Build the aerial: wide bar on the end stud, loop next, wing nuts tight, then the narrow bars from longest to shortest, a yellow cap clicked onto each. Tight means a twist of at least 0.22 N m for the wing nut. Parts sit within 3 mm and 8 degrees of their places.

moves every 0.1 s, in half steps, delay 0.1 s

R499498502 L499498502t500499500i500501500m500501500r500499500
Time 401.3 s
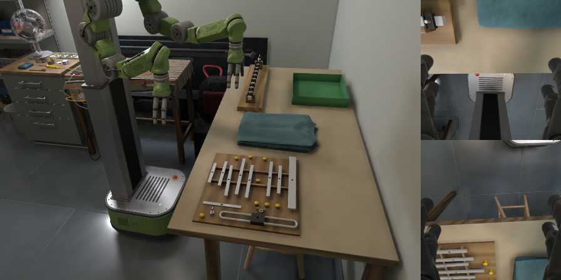C533 R447656551500600500525500597126t518426647i518574647m482574647r482426647e389620595 L524648614500600500475500403126t518574647i518426647m482426647r482574647e462601657

R513498490t500506500i500494500m500494500r500506500 L503502508500488500500t500494500i500506500m500506500r500494500
R535498473t500512500i500489500m500489500r500511500e536492470 L508506516500470500500t500488500i500512500m500512500r500488500
R568500457t500511500i500489500m500489500r500511500e561480452 L518514529500448500500t500489500i500512500m500512500r500488500
R600500446t500509499i500489499m500489499r500510499e584476438 L527518539500428500500t500491500i500511500m500511500r500489500
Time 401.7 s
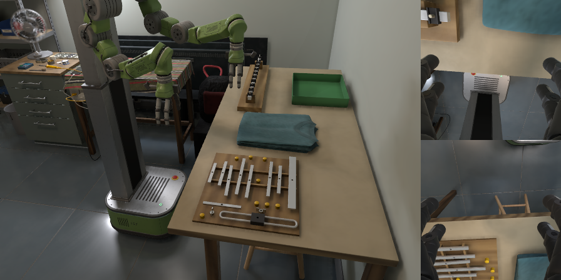C533 R452656547500600500525500597115t518435647i518565647m482565647r482435647e392619593 L525649616500600500489500401114t518565647i518435647m482435647r482565647e462601658

R614500476498502499500t500506500i500489500m500489500r500511500e584484448 L532524544500416500500t500494500i500511500m500511500r500489500e509514510
R611500529t500505500i500489500m500489500r500511500 L533524546500412500500t500495500i500511500m500511500r500489500
R594502582499504497500t500506500i500488500m500488500r500512500 L532522548501410498500t500495500i500511500m500511500r500489500
R572504614499506497500t500507500i500489500m500489500r500511500 L529522551501410498500t500493500i500511500m500511500r500489500
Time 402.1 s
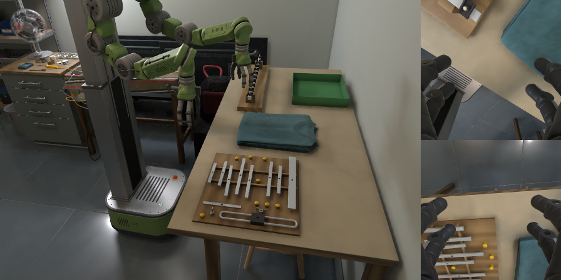C533 R474657546498600500526500597093t518443647i518552647m482552647r482447647e409615583 L532654624499600500547500412093t518557647i518448647m482448647r482552647e465604661

R551504634499506497500t500508500i500489500m500489500r500511500 L529520551501410498500t500492500i500511500m500511500r500489500
R539506640499506497500t500508500i500488500m500488500r500512500 L530520547498414499500t500491500i500512500m500512500r500488500
R541508636502506496500t500508500i500488500m500488500r500512500 L525518539498426499500t500491500i500512500m500512500r500488500
R554510626501506498500t500509500i500488500m500488500r500512500 L520514530501444498500t500491500i500512500m500512500r500488500
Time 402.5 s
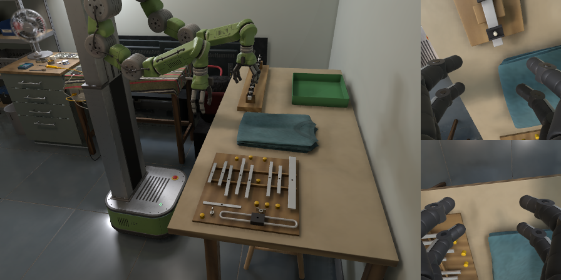C533 R485659572499600499530501595070t518453647i518539647m482539647r482461647e413618588 L538659634500600500590500456070t518547647i518461647m482461647r482539647e468607665

R557508604503506499500t500509500i500488500m500488500r500512500 L511508515501466498500t500492500i500512500m500512500r500488500
R551504575t500510500i500488500m500488500r500512500 L504502506t500490500i500506500m500506500r500495500
R532502542t500512500i500487500m500487500r500513500 L499498502500498500500t500488500i500506500m500506500r500494500
R512498518t500512500i500487500m500487500r500513500 Lt500488500
